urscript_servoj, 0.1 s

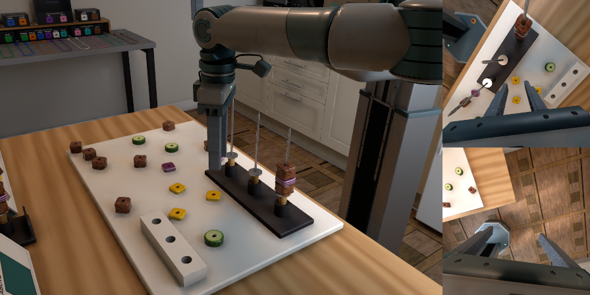R joints -18 128 24 123 -58 72 -130, 450 -369 294, 0 0 -100, -14 -99 0, 128. L joints 93 50 -96 109 -89 86 29, 572 278 121, -1 0 -100, 49 87 0, 46. Torso joints 723. Base. Camera 775 935 496, -27 -85 -46, -95 30 1
servoj([-0.3218, 2.2382, 0.4228, 2.1450, -1.0150, 1.2597, -2.2693]) # right
rq_move(0) # right
servoj([1.6317, 0.8793, -1.6729, 1.9092, -1.5488, 1.5080, 0.5102]) # left
rq_move(164) # left
set_torso([0.723])
set_base([0.000, 0.000, 0.0000])

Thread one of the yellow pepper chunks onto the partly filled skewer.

servoj([-0.3214, 2.2377, 0.4225, 2.1459, -1.0151, 1.2595, -2.2689]) # right
servoj([1.5532, 0.8499, -1.6960, 1.8774, -1.6250, 1.4385, 0.6190]) # left
set_base([0.000, 0.000, -0.0002])
